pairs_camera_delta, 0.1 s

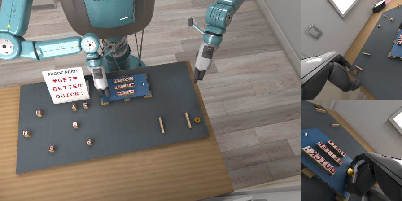R -201 -42 947, -5 43 90, 20 89 -41, 10, tips 16 29 106, 24 64 108, 7 44 63. L 174 -100 824, -5 43 90, 21 -88 43, 22, tips 15 -21 124, 15 -73 125, 6 -43 74. Base. Camera 876, 5 -43 -90

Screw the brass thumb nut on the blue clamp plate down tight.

R: position x=+1 y=+2 z=+5 rotation rx=-0.3 ry=+2.2 rz=+5.1 grip=-10 thumb thumb_x=+3 thumb_y=+16 thumb_z=-8 index index_x=-3 index_y=-17 index_z=-10 middle middle_x=+0 middle_y=+0 middle_z=+0 | L: position x=+0 y=+1 z=+0 grip=-1 thumb thumb_x=+0 thumb_y=+0 thumb_z=+0 index index_x=-1 index_y=+1 index_z=+0 middle middle_x=+0 middle_y=+0 middle_z=+0 | base forward=+0 left=+0 turn_left=+0.0
